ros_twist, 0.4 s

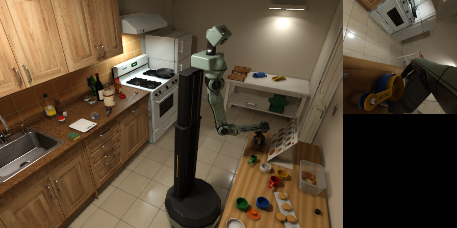R 360 473 936, 29 44 -85, -84 55 0, 52, tips 20 6 149, 20 101 150, 8 54 76, -13 51 68. Base. Camera 721 -1224 2085, -55 66 -52, 76 65 1

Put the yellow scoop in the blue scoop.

twist: {linear: {x: 0.000, y: 0.000, z: -0.013}, angular: {x: 0.00, y: 0.00, z: 0.00}}
gripper: {position: 0.037}
thumb: {thumb_x: 0.000, thumb_y: 0.000, thumb_z: 0.000}
index: {index_x: 0.000, index_y: 0.000, index_z: 0.000}
middle: {middle_x: 0.000, middle_y: 0.000, middle_z: 0.000}
ring: {ring_x: 0.000, ring_y: 0.000, ring_z: 0.000}
cmd_vel: {linear: {x: 0.000, y: 0.000}, angular: {z: 0.000}}
